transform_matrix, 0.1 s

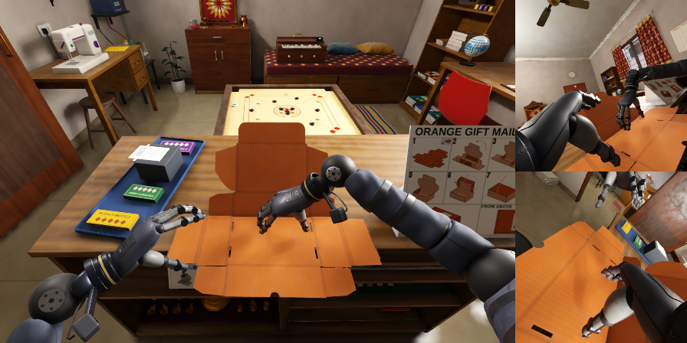R 520 -71 32, 4 0 -100, 0 100 0, 96, tips 15 -12 123, 22 106 124, 4 106 125, -13 107 122, -28 104 102. L 419 141 125, 38 -73 -57, -58 29 -76, 96, tips 15 12 123, 21 -106 124, 4 -106 125, -12 -107 122, -28 -104 102. Base. Head 0 40. Camera 136 0 555, 77 0 -64, 0 -100 0
right matrix: -0.999 -0.001 0.038 0.520 -0.001 1.000 -0.002 -0.071 -0.038 -0.002 -0.999 0.032; gripper: 0.096; thumb: 0.015 -0.012 0.123; index: 0.022 0.106 0.124; middle: 0.004 0.106 0.125; ring: -0.013 0.107 0.122; little: -0.028 0.104 0.102
left matrix: -0.719 -0.582 0.379 0.419 -0.622 0.295 -0.726 0.141 0.311 -0.758 -0.574 0.125; gripper: 0.096; thumb: 0.015 0.012 0.123; index: 0.021 -0.106 0.124; middle: 0.004 -0.106 0.125; ring: -0.012 -0.107 0.122; little: -0.028 -0.104 0.102
base: 0.000 0.000 0.000
head: 0.001 0.698

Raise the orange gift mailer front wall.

right matrix: -1.000 -0.001 0.003 0.520 -0.001 1.000 -0.002 -0.073 -0.003 -0.002 -1.000 0.018; thumb: 0.016 -0.012 0.123; index: 0.022 0.106 0.125
left matrix: -0.768 -0.500 0.400 0.381 -0.611 0.385 -0.692 0.104 0.192 -0.775 -0.602 0.110; little: -0.028 -0.105 0.103
